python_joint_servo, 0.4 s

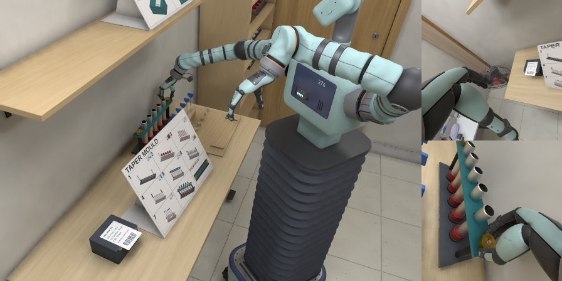R joints -16 68 8 69 106 -49 -20, 309 -672 125, 0 0 -100, 99 -10 0, 21, tips 12 22 104, 20 55 105, 5 55 105. L joints 123 64 -86 108 122 -95 100, 439 113 552, 0 0 -100, -100 0 0, 81, tips 13 10 103, 18 -89 104, 3 -90 105. Torso joints 430. Base. Camera 949 743 1067, -43 -67 -61, -86 51 5
right.servo_j([-0.281, 1.187, 0.141, 1.210, 1.848, -0.854, -0.350])
right.gripper.move(0.021)
right.move_thumb(0.012, 0.022, 0.104)
right.move_index(0.020, 0.055, 0.105)
right.move_middle(0.005, 0.055, 0.105)
left.servo_j([2.142, 1.116, -1.494, 1.893, 2.126, -1.666, 1.752])
left.gripper.move(0.081)
left.move_thumb(0.013, 0.010, 0.103)
left.move_index(0.018, -0.089, 0.104)
left.move_middle(0.003, -0.090, 0.105)
torso.move(0.430)
base.move(0.000, 0.000, 0.000)

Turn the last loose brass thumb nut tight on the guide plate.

right.servo_j([-0.346, 1.274, 0.037, 1.341, 1.504, -0.667, 0.236])
right.gripper.move(0.006)
right.move_thumb(0.017, 0.056, 0.089)
right.move_index(0.018, 0.039, 0.099)
right.move_middle(0.005, 0.037, 0.097)
left.servo_j([2.142, 1.114, -1.494, 1.892, 2.126, -1.666, 1.752])
